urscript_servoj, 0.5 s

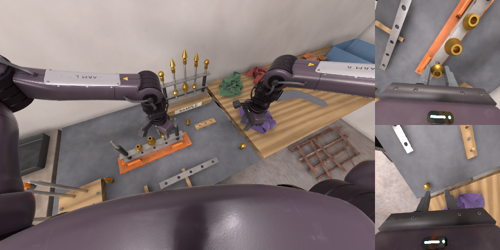R joints 124 62 -135 114 -71 8 48, 424 -318 1021, 0 0 -100, 100 -1 0, 36. L joints 102 24 -112 107 -70 6 -51, 428 71 996, 0 0 -100, 67 74 0, 33. Torso joints 821. Base. Camera 126 -10 1519, 55 -6 -83, -11 -99 0
servoj([2.1670, 1.0860, -2.3612, 1.9921, -1.2346, 0.1371, 0.8312]) # right
rq_move(171) # right
servoj([1.7856, 0.4266, -1.9596, 1.8652, -1.2268, 0.1004, -0.8853]) # left
rq_move(179) # left
set_torso([0.821])
set_base([0.000, 0.000, 0.0000])

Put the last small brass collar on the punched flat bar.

servoj([2.1674, 1.0867, -2.3613, 1.9930, -1.2349, 0.1366, 0.8314]) # right
servoj([1.7255, 0.4126, -1.9954, 1.8327, -1.1818, 0.0435, -0.9051]) # left
rq_move(255) # left
